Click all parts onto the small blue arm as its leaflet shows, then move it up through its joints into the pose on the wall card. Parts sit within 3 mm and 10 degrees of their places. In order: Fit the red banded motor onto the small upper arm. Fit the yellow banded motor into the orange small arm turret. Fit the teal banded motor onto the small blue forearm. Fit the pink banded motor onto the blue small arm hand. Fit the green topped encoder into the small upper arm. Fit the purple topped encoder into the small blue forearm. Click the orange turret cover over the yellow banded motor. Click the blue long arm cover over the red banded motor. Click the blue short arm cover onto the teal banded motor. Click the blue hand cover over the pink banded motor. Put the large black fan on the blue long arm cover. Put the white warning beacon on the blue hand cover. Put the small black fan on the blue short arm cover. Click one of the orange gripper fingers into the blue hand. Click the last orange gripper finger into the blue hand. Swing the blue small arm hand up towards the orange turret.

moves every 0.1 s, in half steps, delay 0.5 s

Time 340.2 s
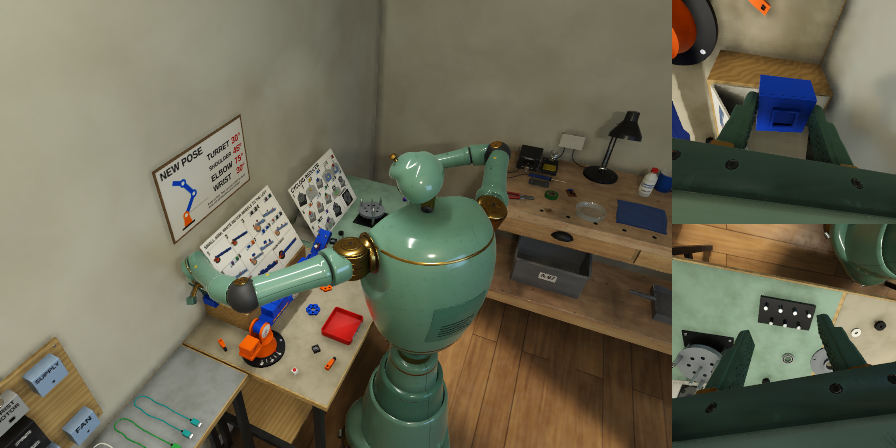C537 R580771631499600500494500400065e647693613 L391774526500596529412487545050e439708456

L610496532497500494500e512494485
L596500570497500494500e479494525
L583502595e456494555
L574500606499502494500e444500577
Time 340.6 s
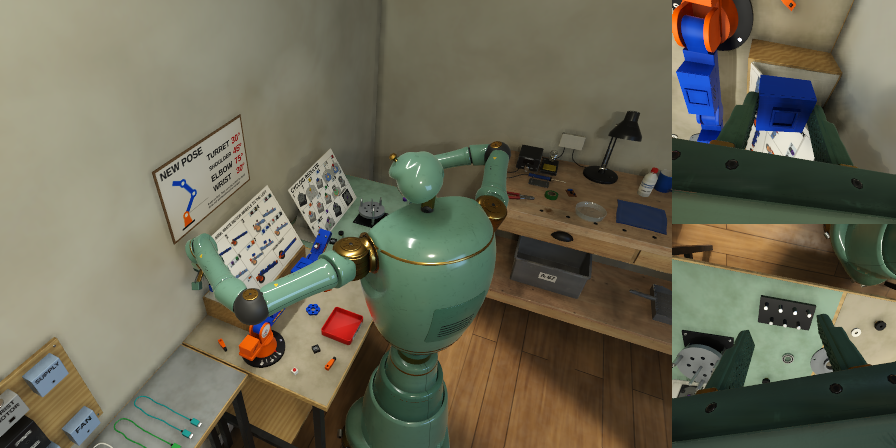C537 R580771631499600500494500400065e647694614 L406757517501596528411488545050e449706442

L570500609
L568498609500500496500
L568500607
L568500607500500498500
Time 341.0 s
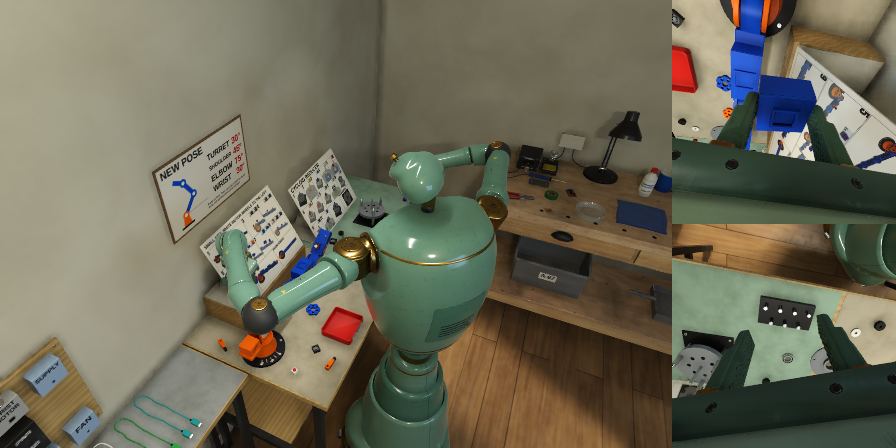C537 R580771630499600500494500400065e647693613 L427756526503596526411491545050e447705445

L568504607500500498500
L568510607500500498500e480508625
L566522605500500498500e492508624
L564534604500500498500
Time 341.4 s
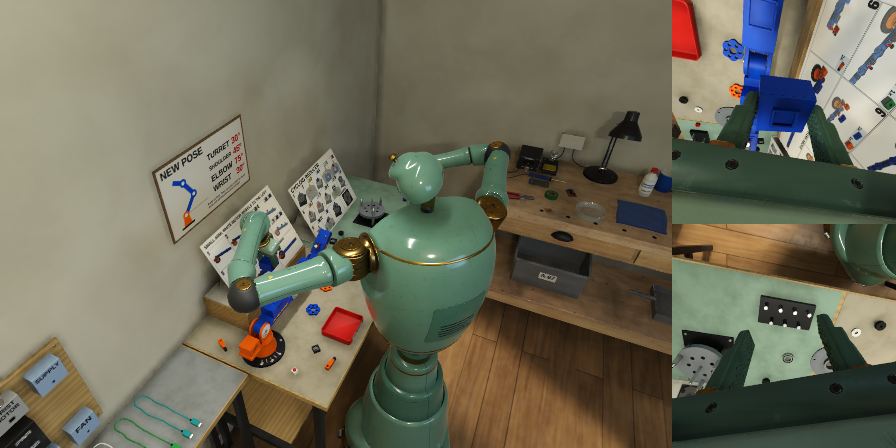C537 R580771630499600500494500400065e647693613 L443756550506597525411494545050e435707467

L563548598500500496500
L561560594
L556566588502500498500
L553568581502500498500
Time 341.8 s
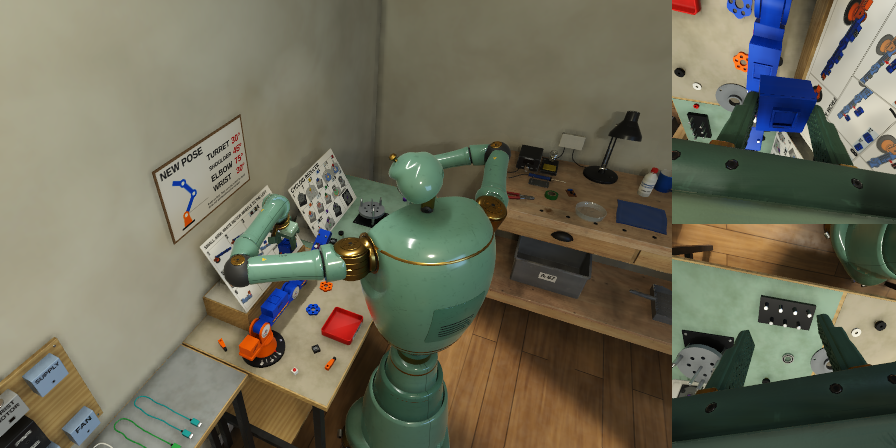C537 R580771631499600500494500400065e647693613 L457758573508597524411496545050e431710495

L546560567
L532544551
L519526530500500500500
L509510513
